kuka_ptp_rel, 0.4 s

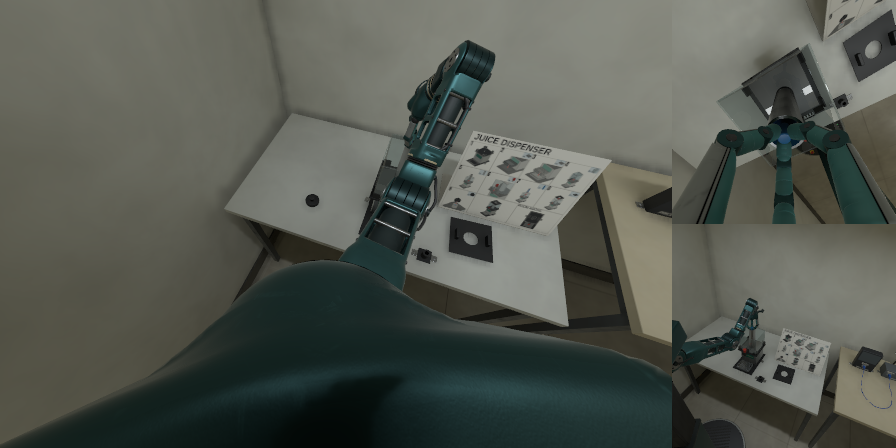R joints 37 59 77 24 -102 154, 565 -308 338, 0 0 -100, -100 -2 0, 9, tips 0 -13 151, 12 7 151, -10 6 152. Torso joints 636. Base. Camera 94 -10 792, 47 -7 -88, -15 -99 0

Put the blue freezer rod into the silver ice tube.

PTP_REL {A1 -0.13, A2 -0.23, A3 -0.12, A4 -0.13, A5 0.32, A6 -0.07}
GRIP(0.0)
SET_thumb({thumb_x 0.0, thumb_y -23.7, thumb_z 16.3})
SET_index({index_x 28.0, index_y 16.5, index_z 25.9})
SET_middle({middle_x -28.9, middle_y 17.5, middle_z 27.9})
